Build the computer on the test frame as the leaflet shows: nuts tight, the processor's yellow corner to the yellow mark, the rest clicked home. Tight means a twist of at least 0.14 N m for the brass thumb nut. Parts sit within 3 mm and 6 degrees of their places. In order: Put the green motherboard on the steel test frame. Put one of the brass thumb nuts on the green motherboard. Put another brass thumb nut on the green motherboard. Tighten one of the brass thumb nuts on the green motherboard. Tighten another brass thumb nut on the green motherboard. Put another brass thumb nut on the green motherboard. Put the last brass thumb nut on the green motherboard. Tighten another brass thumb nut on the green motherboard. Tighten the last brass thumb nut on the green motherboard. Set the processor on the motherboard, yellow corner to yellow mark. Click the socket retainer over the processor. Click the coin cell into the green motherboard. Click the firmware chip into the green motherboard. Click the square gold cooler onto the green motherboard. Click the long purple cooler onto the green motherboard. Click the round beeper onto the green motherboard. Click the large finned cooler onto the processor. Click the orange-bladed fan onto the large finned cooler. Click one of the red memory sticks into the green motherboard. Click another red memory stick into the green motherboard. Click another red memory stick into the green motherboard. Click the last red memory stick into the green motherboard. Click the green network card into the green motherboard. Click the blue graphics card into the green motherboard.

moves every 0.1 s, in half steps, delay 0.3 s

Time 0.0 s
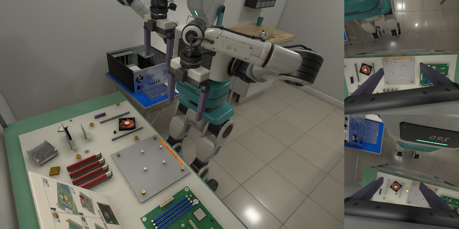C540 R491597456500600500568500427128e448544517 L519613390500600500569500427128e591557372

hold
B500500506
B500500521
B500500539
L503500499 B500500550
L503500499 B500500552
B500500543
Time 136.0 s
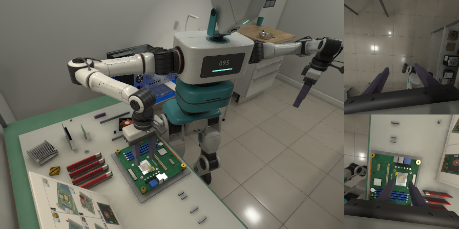C540 R486656366501600499420500440049e425593412 L661631443500600500434500425090e682588511

B500500486
B500500472
L499500497 B500500459
R497500501 B500500447
B500500437
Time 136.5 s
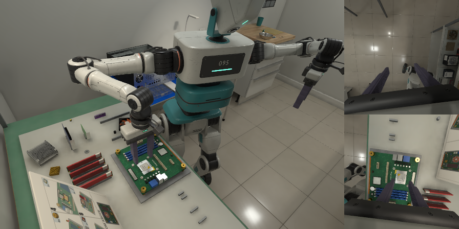C540 R481656369501600499418500443049e423593417 L659631439500600500431500428090e684589505

R499500502 B500500431
L498500499 B500500428
B500500428
B500500431
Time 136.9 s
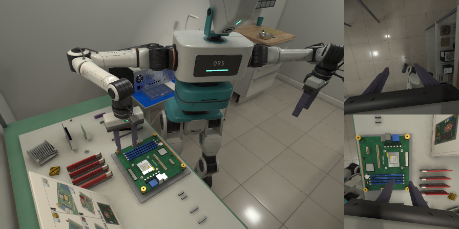C540 R462656383501600499409500459049e413593442 L650631418500600500419500442090e686588479

B500500438
B500500447
L502500501 B500500459
B500500472
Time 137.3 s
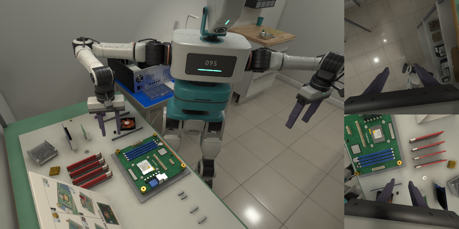C540 R444656403500600499402500479049e409593471 L635631398500600500408500460090e683588450

R501500498 L502500501 B500500487
R501500496 L502500501
L502500501
hold
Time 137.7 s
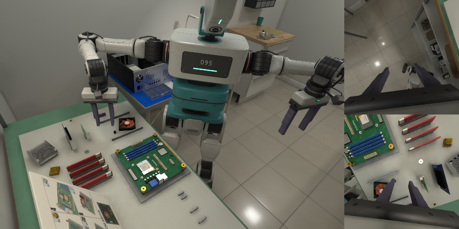C540 R437656413500600499401500488049e409593483 L627631391500600500405500469090e680588438

hold
R484500476500508500481
R468498450500518500500
R459502436502522501500
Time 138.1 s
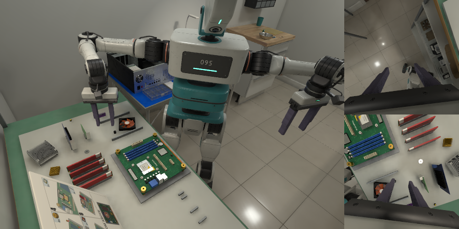C540 R438656412500600499401500488049e408593482 L628631391500600500405500469090e680588439

R455508430502524501500
R456524433500524500500
R461542441497520501500
R467550452499516502500
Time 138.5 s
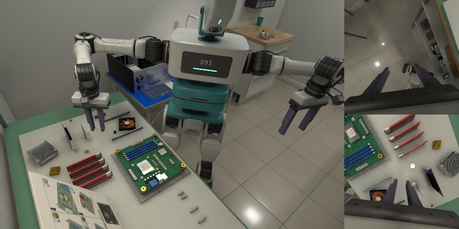C540 R431656402500600500400500501030e408591475 L628631391500600500405500469090e680588439

R475550462499514502500
R486540477
R496528494
R500516500
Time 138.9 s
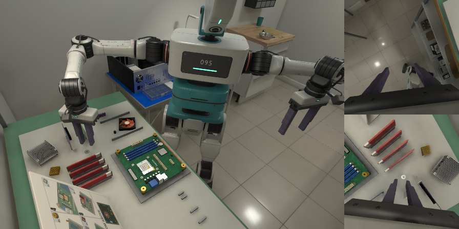C540 R422667389500600501401500517030e409591462 L627631391500600500405500469090e680588439

hold
hold
hold
hold
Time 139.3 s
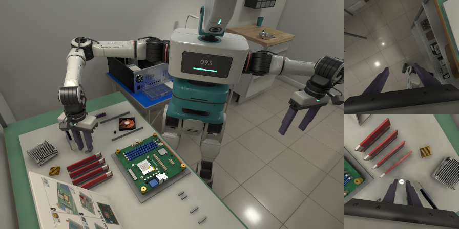C540 R422671388500600500402500518030e409592461 L628631391500600500405500469090e680588439

R499508502501504498500
R499516504501506498500
R499518502
R500516500500502500500
R500512500
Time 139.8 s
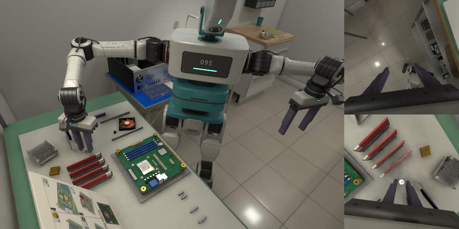C540 R422673388500600500402500520030e409592461 L628631391500600500405500469090e680588439

R500506500
R500502500
R500500500498500499470
hold
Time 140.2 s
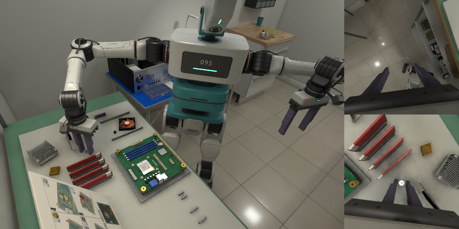C540 R422675388501600500402500521030e409593461 L627631391500600500405500469090e680588439

R500500500500500500500
hold
hold
hold
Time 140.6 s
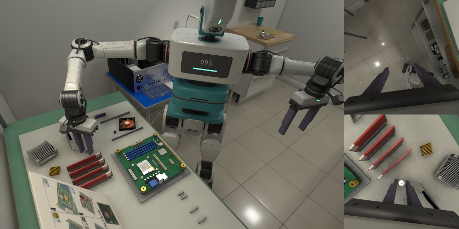C540 R422675388501600500402501521019e409593461 L627631391500600500405500469090e680588439

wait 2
R500490500
R504478500500502500500
R529470503500508500500e502488501
R559466509500516500500e501488496
R579462513500520500500e503486493
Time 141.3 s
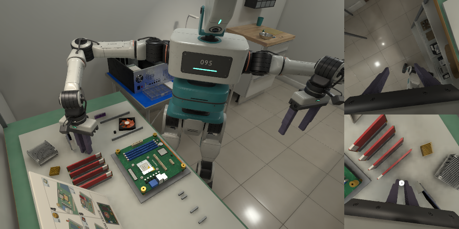C540 R422674388501600500402501521018e409592461 L627631391500600500405500469090e680588439

R587460514503522499500
R588460512503524499500
R588462512501524498500
R592472513501524498500
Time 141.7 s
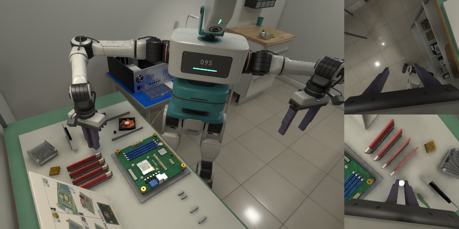C540 R435666390500600499406500533018e410589460 L628631391500600500405500469090e680589438

R596484513501526498500
R598494514501526498500
R599500512501526498500
R598502514501526498500e527484438
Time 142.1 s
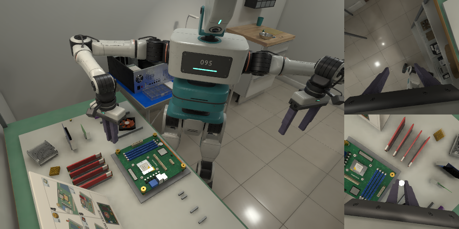C540 R452659392500600500412500547018e411587455 L627631391500600500405500469090e680589438

R598504514501526498500
R597508511501526498500
R594514512501526498500
R588520512499524497500
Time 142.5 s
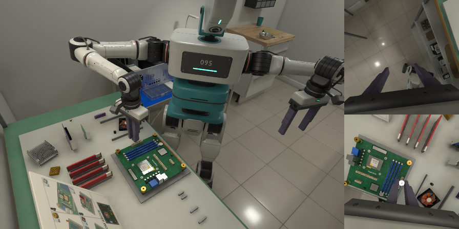C540 R477658396500600500424500566018e418584439 L627631391500600500405500469090e680589438

R574524510499520497500
R541526506501512498500
R514524502
R501516498
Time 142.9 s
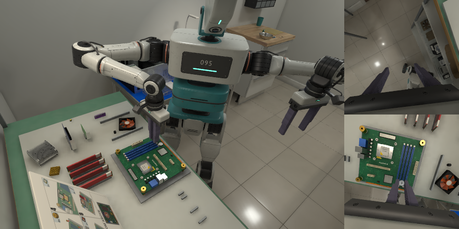C540 R497662398500600500438501578018e428584424 L628631391500600500405500469090e680589438

hold
hold
hold
hold
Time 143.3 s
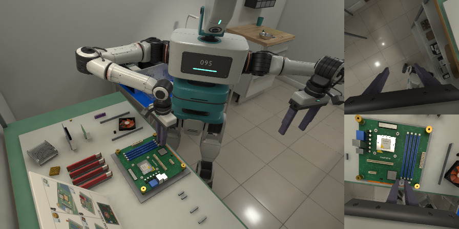C540 R500666398501600500440501580018e429586422 L627631391500600500405500469090e680589438

R497504501499500502500
R497506501497500503500
R499506502
R500504500
R500504500
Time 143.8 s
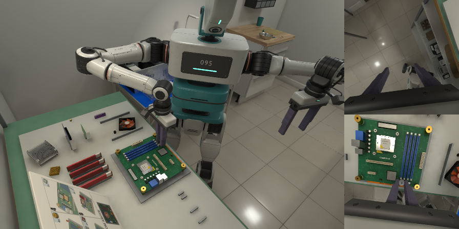C540 R500667399500600499440501580018e429587422 L627631391500600500405500469090e680589438

R500504500
hold
hold
R500502500500500500510
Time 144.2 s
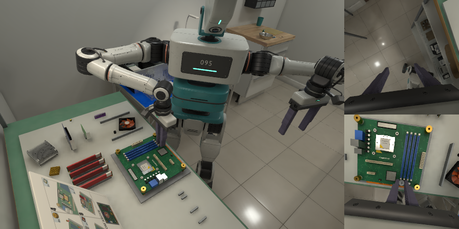C540 R500668399500600498440501580018e429587422 L628631391500600500405500469090e680589438

R500502500500500500505
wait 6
R500494500
R500488500
R498490499502500501500e503488499
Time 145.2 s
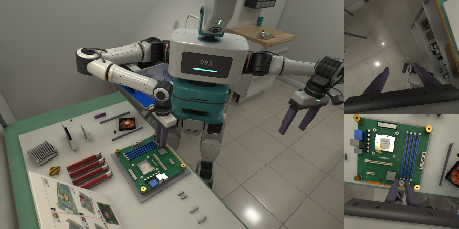C540 R500668399500600499440501580023e429587422 L628631391500600500405500469090e680589438

hold
hold
R501500498501500498500
R501500498501500498477
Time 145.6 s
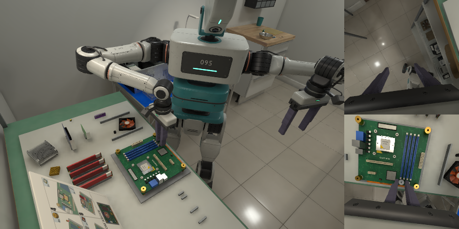C540 R499666399499600499440500580023e429585422 L628631391500600500405500469090e680588439

R500500500
hold
hold
hold
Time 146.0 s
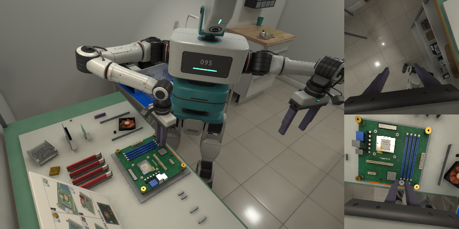C540 R500666398500600500440500580023e429585422 L627631391500600500405500469090e680588439

hold
R500502500
R500506500
R500512500
R499516502
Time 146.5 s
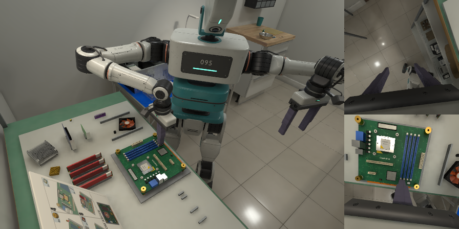C540 R500666398500600500440500580000e429585422 L628631391500600500405500469090e680588439

R499520502
R499528502
R499532504
hold
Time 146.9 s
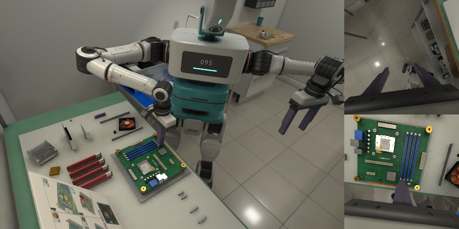C540 R500667398500600499440501580000e429586422 L628631391500600500405500469090e680588439

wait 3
R499520504
R499504504
R499476504
R494448504
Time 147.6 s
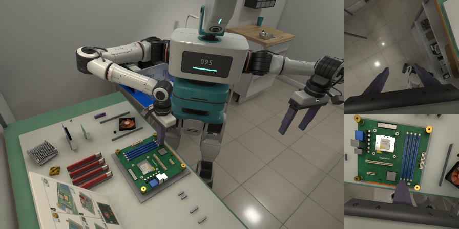C540 R500667398500600499440501580000e429586422 L628631391500600500405500469090e680589439

R468452511500504500500
R435478521500508500520
R413494528500508500500e441500586
R406498531500510500500
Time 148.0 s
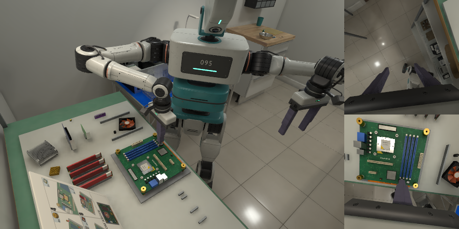C540 R499662399500600500440500580000e428584423 L627631391500600500405500469090e680589438

R405500533500510500500
R403502532501510503500
R401504531501510503500
R402506529500510500500
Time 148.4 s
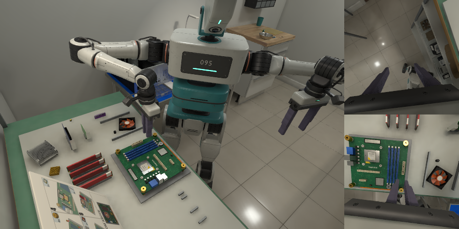C540 R482659404501600499446501584020e416584442 L627631391500600500405500469090e680589438

R403506532500510500500
R403504532501512503500
R402504529501512503500
R402506529501510503500
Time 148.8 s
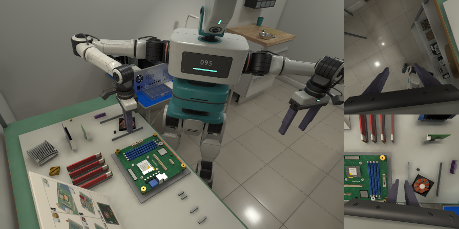C540 R460659411501600499452501588020e409590467 L628631391500600500405500469090e680589439

R403508532501510503500
R403508532499510502500e518522568
R402508529499510502500
R404510530500510500500
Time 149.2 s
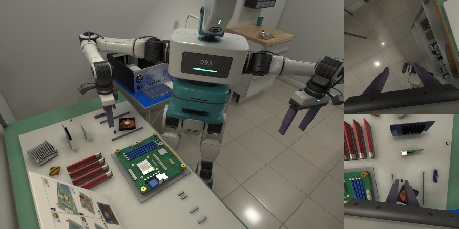C540 R436661419500600500461500592020e410595492 L628631391500600500405500469090e680589439

R403510532502510501500
R403510532501510503500
R404510530499510502500e510508523
R404512530499512502500e507506516
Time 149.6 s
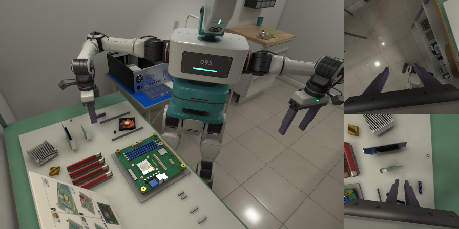C540 R418662425501600500467501594020e413598501 L627631391500600500405500469090e680588439

R411514529501510503500e502502505
R426518524501508503500e500500500
R456520512e500500500
R485522505e500500500
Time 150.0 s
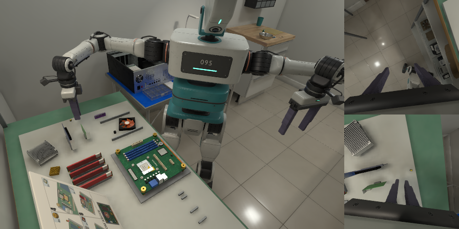C540 R396665432501600499475501597020e415599506 L628631391500600500405500469090e680589439

R498516499
hold
hold
hold
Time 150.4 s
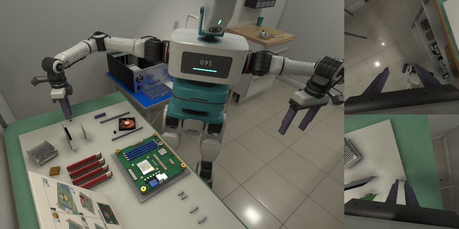C540 R386669436500600500478500598020e415599505 L627631391500600500405500469090e680589438

hold
R502510501
R503518503500498500500
R501518503
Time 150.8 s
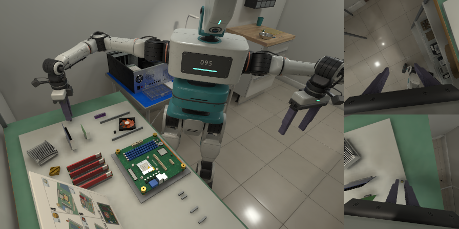C540 R386670436500600500478500598020e415599505 L628631391500600500405500469090e680589438

R500514500
R500510500
R500506500
hold
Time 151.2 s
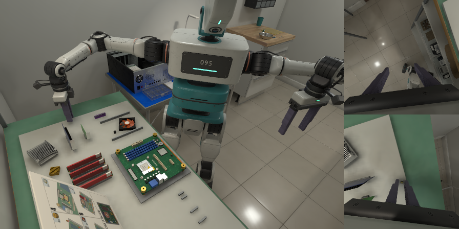C540 R386673436500600500477500597020e415598506 L627631391500600500405500469090e680589438

hold
R500500500500500500480
hold
hold
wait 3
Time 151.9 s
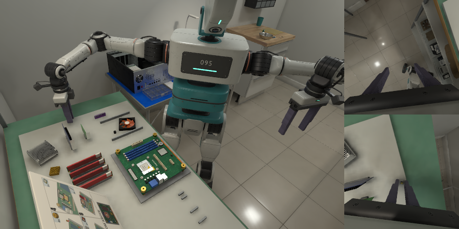C540 R386674436500600500477500597020e415598505 L627631391500600500405500469090e680589438

hold
hold
R500488500
R507478499
R535476488500496500500
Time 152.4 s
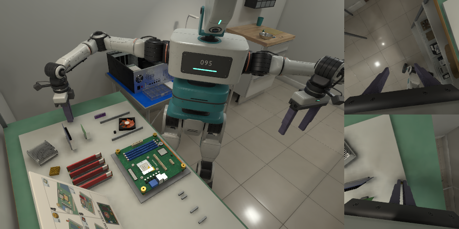C540 R386674436500600500477500597008e415598505 L627631391500600500405500469090e680589438

R566478475500492500500e500502500
R589482467501490498500e497504492
R599484462501490498500e492500482
R603488464501488498500e490496477
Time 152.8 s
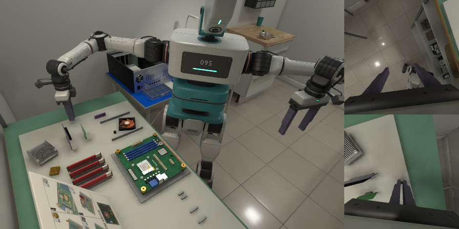C540 R391670434499600500475500597008e415598506 L627631391500600500405500469090e680589438

R605488465499488497500
R604488467499490497500
R604490467501490498500
R604490467501488498500
